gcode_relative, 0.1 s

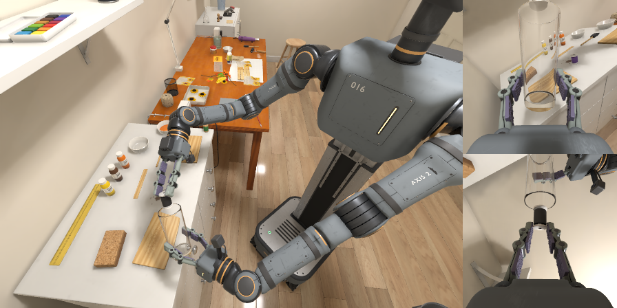R 624 -228 262, 69 65 -31, -56 75 34, 26. L 655 -145 128, 33 -94 -9, -90 -28 -34, 60. Camera 687 118 743, -44 -51 -74, -77 64 2

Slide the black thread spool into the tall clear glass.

T1 G91 G1 X1.1 Y4.0 Z-5.6 A-0.2 B0.3 C-0.4 S20.5
T2 G91 G1 X0.0 Y0.0 Z0.0 A0.0 B0.0 C0.0 S50.1
